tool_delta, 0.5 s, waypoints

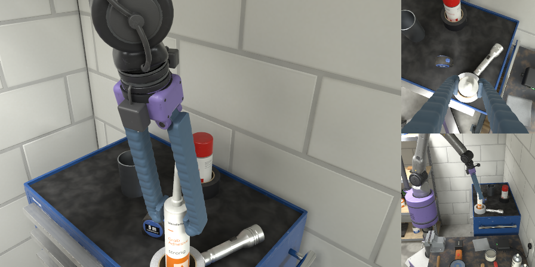R -34 459 499, 11 97 24, 90 1 -43, 48. Camera 650, 1 49 87, 100 -2 0

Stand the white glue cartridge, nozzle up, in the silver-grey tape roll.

R500500500500500500547
